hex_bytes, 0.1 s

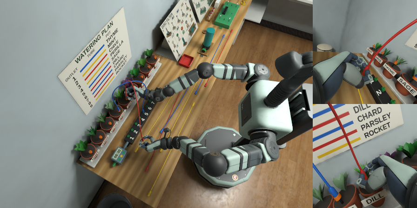R -192 1004 605, -88 23 -42, -45 -10 89, 1, tips 16 28 91, 16 46 92, 6 37 53, -9 36 47. L -89 1034 348, -74 30 60, 63 -2 78, 2, tips 15 -28 90, 16 -47 92, 6 -38 53, -9 -37 47. Base. Camera 1151, -1 88 48, 100 1 0

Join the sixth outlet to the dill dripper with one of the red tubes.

800800800800800800FFD800800800800800800800800800800800800800800800800800800FFF800800800800800800800800800800800800800800800
